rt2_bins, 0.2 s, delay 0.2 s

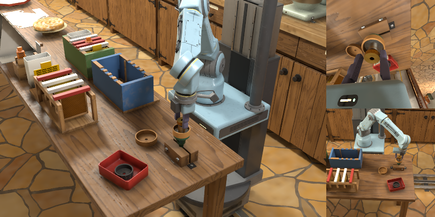R 470 369 965, 0 -1 -100, 14 99 -1, 42. Base. Camera 1088 1165 1657, -47 -70 -53, -83 56 0

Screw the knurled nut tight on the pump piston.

0 123 125 128 128 129 213 104 128 128 128
